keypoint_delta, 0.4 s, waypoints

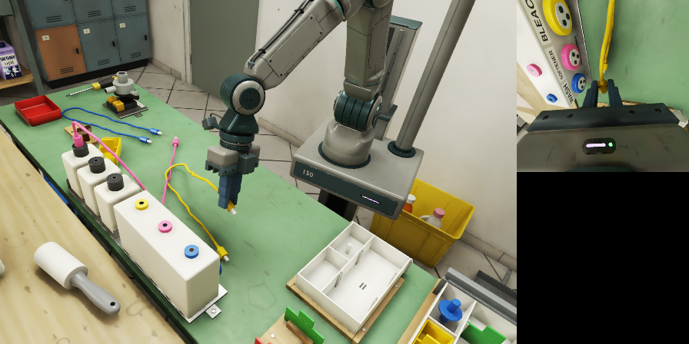R -17 513 546, -7 95 -30, 65 27 71, 17. Camera 1502, 6 62 78, 100 -9 0

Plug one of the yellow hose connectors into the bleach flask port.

R476453511456495525421488507
